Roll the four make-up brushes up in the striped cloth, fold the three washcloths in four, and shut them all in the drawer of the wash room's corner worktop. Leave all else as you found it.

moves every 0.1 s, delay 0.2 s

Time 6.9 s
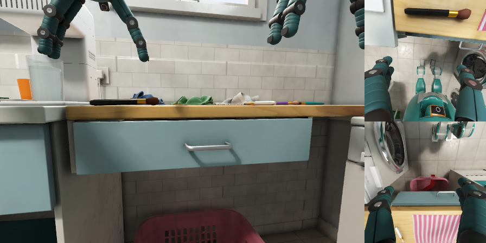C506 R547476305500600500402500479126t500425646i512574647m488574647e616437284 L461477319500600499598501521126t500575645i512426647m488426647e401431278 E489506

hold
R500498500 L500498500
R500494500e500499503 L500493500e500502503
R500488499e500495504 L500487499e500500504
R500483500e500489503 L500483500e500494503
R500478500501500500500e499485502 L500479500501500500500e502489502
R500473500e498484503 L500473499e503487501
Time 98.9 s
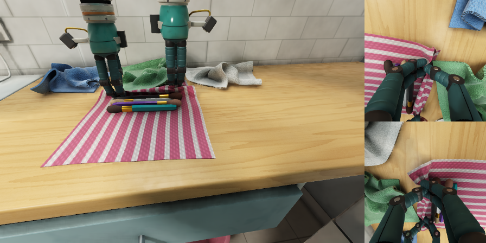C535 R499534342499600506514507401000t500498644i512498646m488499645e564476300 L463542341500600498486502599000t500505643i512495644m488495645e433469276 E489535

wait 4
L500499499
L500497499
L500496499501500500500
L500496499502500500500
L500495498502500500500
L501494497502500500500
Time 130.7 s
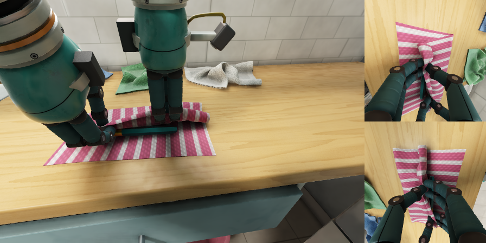C535 R497535306497598521515521403000t500495645i512506647m488506646e574477300 L472538299493589544486455588000t500507646i512495647m488495647e408456265 E489535

L500495502493500499500t500484492i500513494
L500495502493500499500t500483491m500512494
L500496501494500499500t500482491i500514493
L500496501496500499500i500515493m500513494
L500498501497500499500t500481490
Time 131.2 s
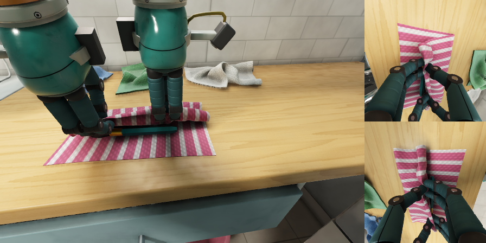C535 R497535306497598521515521403000t500495645i512506647m488506646e574477300 L472536300495595531485469594000t500507646i512495647m488495646e408451264 E489535

Lt500480489i500516492m500514493
Lm500515493
Lt500479488i500517491m500515492
Lt500478488i500518491m500516492
Lt500477487
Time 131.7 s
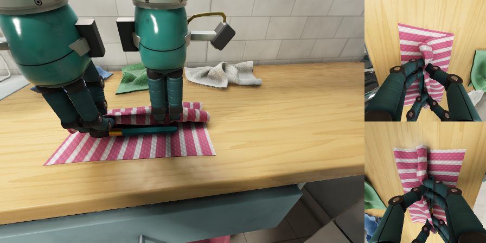C535 R497535306497598521515521403000t500495645i512506647m488506646e574477300 L472535300496596528485472595000t500507646i512495647m488495646e408451264 E489535

Li500519490m500517491
Lt500476486m500518491
R500499501 L499499501t500476485i500520489m500518490
R499498502 L499498502499500500500t500475485i500521489m500519490
R499496504499500500500 L499496505t500474484
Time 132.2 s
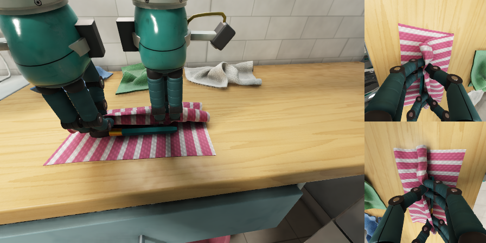C535 R497535306497598521515521403000t500495645i512506647m488506646e574477300 L472535300496596528485472595000t500506646i512495647m488495646e408451264 E489535

R499495506 L499495508498500500500
R499493509499500500500 L499493510497500500500i500521488
R499491510 L498492512497500500500
R498490512498500499500 L498491513497500499500
R498490512 L498491513496500499500
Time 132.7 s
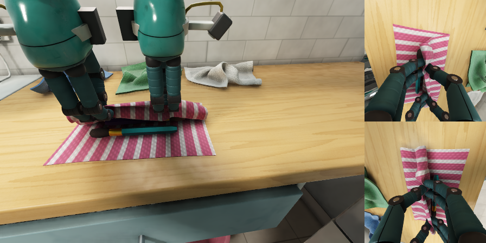C535 R497533309497598520515520403000t500495645i512506647m488506646e574476300 L471533303496597524485475596000t500506645i512495647m488495646e408450264 E489535

R498491513498500500500 L497491514496500500500
R498493514498500500500 L498492515497500500500
R498495515498500500500 L498493516497500499500
R498495517498500500500 L497495517497500499500
R498496518497501500500 L497496518497501500500
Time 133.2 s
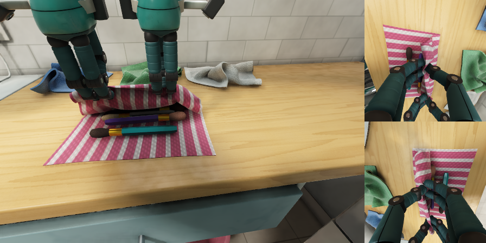C535 R495527316498599516515516402000t500495645i512506646m488506646e572473300 L470527312497598517485482597000t500506645i512495647m488496646e410449264 E489535

R498497518497501499500 L497497518497501500500
R498498518497500499500 L497497519497500500500
R497498518498500500500 L497497519497500499500
R498499517498501500500 L497498518498501499500
R498501516497501500500 L497500517498501500500
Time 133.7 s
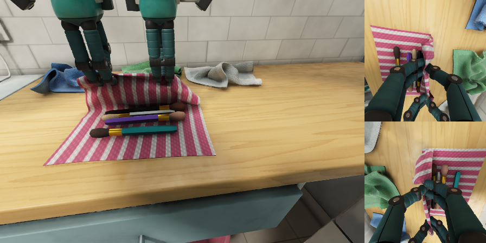C535 R494525326499599510515510402000t500495645i512506646m488506646e568471301 L468525322498599511485489598000t500506645i512496647m488496646e414451267 E489535

R498502516 L498501517498500500500
R498503515498500500500 L498503517498500500500
R498504515498500499500 L498504516498500500500
R498505515498500499500 L498504515498500500500
R498505514498500500500 L498504515498500500500
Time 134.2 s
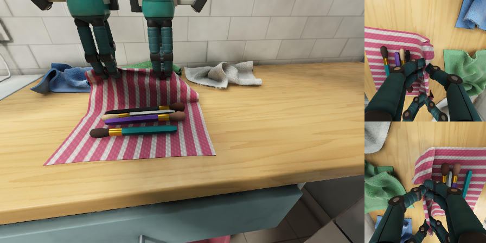C535 R493526335499600505514505401000t500495645i512506646m488506646e562471301 L467526331499600506486494599000t500506645i512496647m488496646e419454270 E489535

R498505513498500500500 L498505514498500500500
R499505512 L498506513498500500500
R499506510499500500500 L498506512
R499507508499500500500 L498506509499500500500
R498507507499500500500 L498507507
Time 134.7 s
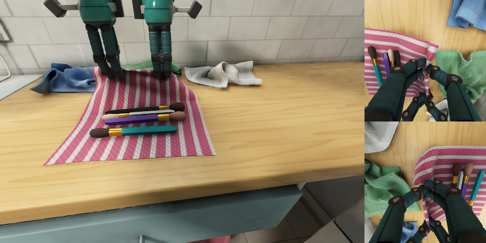C535 R492529342500600502514502401000t500495645i512506646m488506646e555472300 L466529338500600502486498599000t500506645i512496647m488496646e427459274 E489535

R499506506 L499507506
R499504504 L499505506499500500500
R500503503500500500500 L499503504
hold
hold
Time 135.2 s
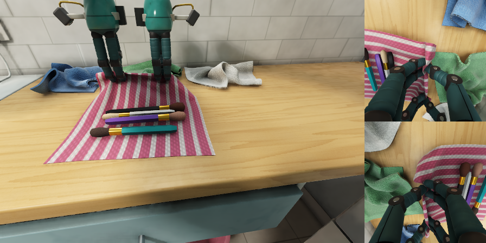C535 R491532346500600501514501401000t500495645i512506646m488506646e550473299 L465532342500600500486500599000t500506645i512496647m488496646e432462276 E489535

hold
hold
hold
hold
R500500500499500500500
hold
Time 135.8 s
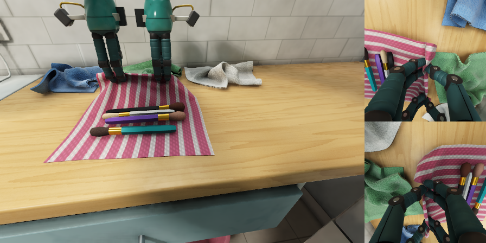C535 R491532346500600501514501401000t500495645i512506646m488506646e550473299 L465532342500600500486500599000t500506645i512496647m488496646e433463276 E489535

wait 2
Lt500475485i500521489
Lt500484490i500512493m500510494
Lt500501497i500497498m500496498
Lt500512500i500487500m500487500
Lt500514501i500486501m500486501
Lt500512502i500488501
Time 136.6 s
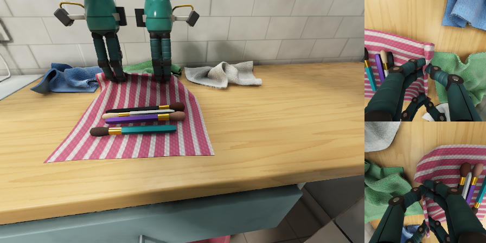C535 R491532346500600500514500401000t500495645i512506646m488506646e549473299 L465532342500600500486500599000t500507644i512494645m488494645e433463276 E489535

Lt500505501i500495501m500495501
Lt500501500i500499500m500499500
hold
Lt500499500
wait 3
L500499500
L500496499501500500500
L499494497502500500500
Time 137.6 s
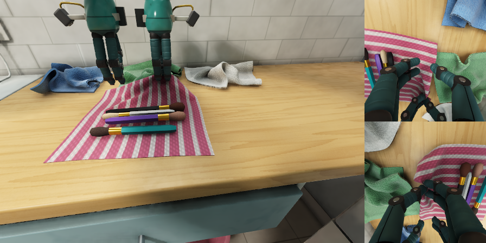C535 R491532346500600500514500401000t500495645i512506646m488506646e549473299 L465532342500600500486500599020t500519646i512482647m488482646e433463276 E489535

L500493493504500500500
L501493488505500501500
L503493482506500501500e477482491
L506495476508500501500e475481488
R500500500 L507496472509500501500
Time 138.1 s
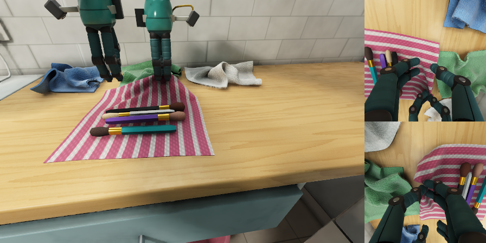C535 R491532346500600500514500401000t500495645i512506646m488506646e549473299 L465529338499600507486493599020t500519646i512482647m488482646e426459274 E489535

L509496470509500501500
L511500470509500501500
L512502471509500501500
L514503473509500501500
L516504474508500501500
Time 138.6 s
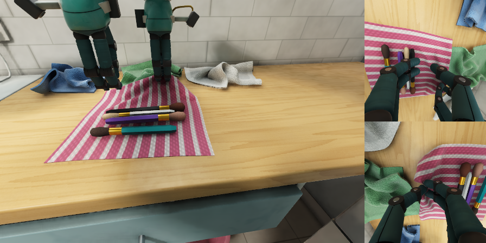C535 R491532346500600500514500401000t500495645i512506646m488506646e549473299 L470527323496597525487475596020t500519646i512482647m488482646e415450267 E489535

L517506474508500501500
L517507475508500501500
L516507475508500501500
L516507477508500501500e513501507
L513507481507500501500e514502507
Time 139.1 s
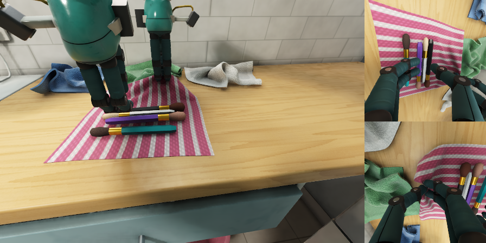C535 R491532346500600500514500401000t500495645i512506646m488506646e549473298 L479530310494591541488459590020t500519646i512482647m488482646e415448267 E489535

L509508486505500501500
L505509492
L503510496501500500500
L501510499
L500509499
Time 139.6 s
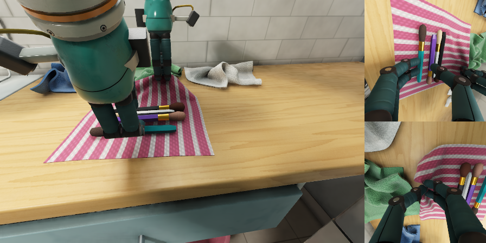C535 R491532346500600500514500401000t500495645i512506646m488506646e549473299 L484534302493587549488450586020t500519646i512482647m488482646e421450270 E489535

L499508500
L500507500
L500504500
L500502500
hold
